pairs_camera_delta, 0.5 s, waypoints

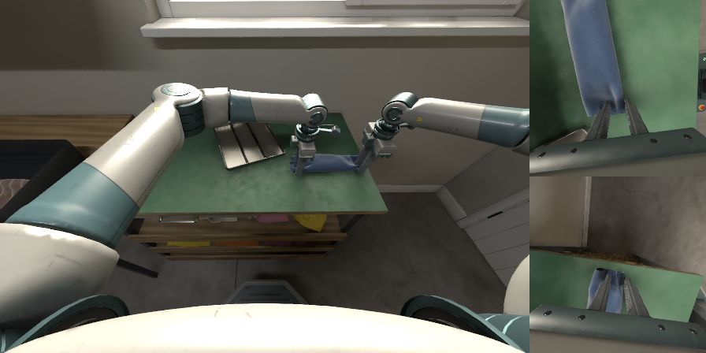R 384 -42 711, 0 58 81, 0 81 -58, 29. L 133 -32 703, 0 59 81, 1 81 -59, 32. Base. Head 0 52. Camera 553, 0 -61 -79

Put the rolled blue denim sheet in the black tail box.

R: position x=+0 y=-2 z=+5 rotation rx=-0.2 ry=-0.2 rz=+0.2 grip=-8 | L: position x=+0 y=-4 z=+7 grip=-9 | base forward=+0 left=+0 turn_left=+0.0 | head pan=+0.2 tilt=+0.0
